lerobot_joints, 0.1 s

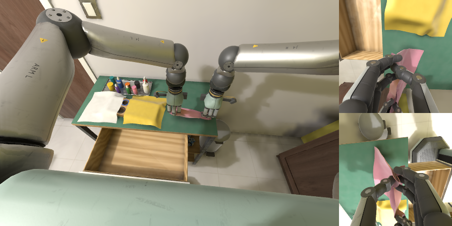R joints 103 31 -115 104 -69 6 -17, 511 -156 941, 0 0 -100, -100 2 0, 1, tips 0 -8 144, 23 5 145, 0 10 147, -23 5 145. L joints 101 11 -111 93 -69 9 -9, 512 13 944, 0 -1 -100, 100 -3 0, 0, tips 0 -2 141, 23 5 141, 0 -16 149, -23 6 141. Torso joints 775. Base. Head 5 56. Camera 127 5 1489, 55 5 -83, 9 -100 0
{"right_j1.pos": 103.1, "right_j2.pos": 31.0, "right_j3.pos": -115.2, "right_j4.pos": 104.4, "right_j5.pos": -69.4, "right_j6.pos": 6.3, "right_j7.pos": -16.7, "right_grip.pos": 1, "right_thumb_x.pos": 0.0, "right_thumb_y.pos": -8.2, "right_thumb_z.pos": 143.7, "right_index_x.pos": 23.0, "right_index_y.pos": 5.0, "right_index_z.pos": 145.1, "right_middle_x.pos": 0.0, "right_middle_y.pos": 10.3, "right_middle_z.pos": 146.9, "right_ring_x.pos": -23.0, "right_ring_y.pos": 4.8, "right_ring_z.pos": 144.8, "left_j1.pos": 101.0, "left_j2.pos": 10.7, "left_j3.pos": -111.4, "left_j4.pos": 93.4, "left_j5.pos": -69.2, "left_j6.pos": 9.3, "left_j7.pos": -9.0, "left_grip.pos": 0, "left_thumb_x.pos": 0.0, "left_thumb_y.pos": -2.3, "left_thumb_z.pos": 140.5, "left_index_x.pos": 23.0, "left_index_y.pos": 5.0, "left_index_z.pos": 141.4, "left_middle_x.pos": 0.0, "left_middle_y.pos": -15.9, "left_middle_z.pos": 148.8, "left_ring_x.pos": -23.0, "left_ring_y.pos": 6.1, "left_ring_z.pos": 141.0, "t1.pos": 775.1, "forward.pos": 0.0, "left.pos": 0.0, "turn_left.pos": 0.0, "pan.pos": 5.1, "tilt.pos": 56.0}

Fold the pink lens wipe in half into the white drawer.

{"right_j1.pos": 104.1, "right_j2.pos": 32.2, "right_j3.pos": -114.4, "right_j4.pos": 108.1, "right_j5.pos": -70.4, "right_j6.pos": 6.3, "right_j7.pos": -15.1, "right_grip.pos": 0, "right_thumb_x.pos": 0.0, "right_thumb_y.pos": -3.4, "right_thumb_z.pos": 141.7, "right_index_x.pos": 23.0, "right_index_y.pos": 4.4, "right_index_z.pos": 144.6, "right_middle_x.pos": 0.0, "right_middle_y.pos": 5.2, "right_middle_z.pos": 145.2, "right_ring_x.pos": -23.0, "right_ring_y.pos": 4.3, "right_ring_z.pos": 144.6, "left_j1.pos": 101.7, "left_j2.pos": 11.7, "left_j3.pos": -110.1, "left_j4.pos": 97.3, "left_j5.pos": -70.2, "left_j6.pos": 9.0, "left_j7.pos": -6.3, "left_grip.pos": 0, "left_thumb_x.pos": 0.0, "left_thumb_y.pos": -16.1, "left_thumb_z.pos": 131.6, "left_index_x.pos": 23.0, "left_index_y.pos": 5.1, "left_index_z.pos": 141.5, "left_middle_x.pos": 0.0, "left_middle_y.pos": 7.1, "left_middle_z.pos": 139.7, "left_ring_x.pos": -23.0, "left_ring_y.pos": 6.6, "left_ring_z.pos": 140.7, "t1.pos": 774.9, "forward.pos": 0.0, "left.pos": 0.1, "turn_left.pos": 0.0, "pan.pos": 5.0, "tilt.pos": 56.0}
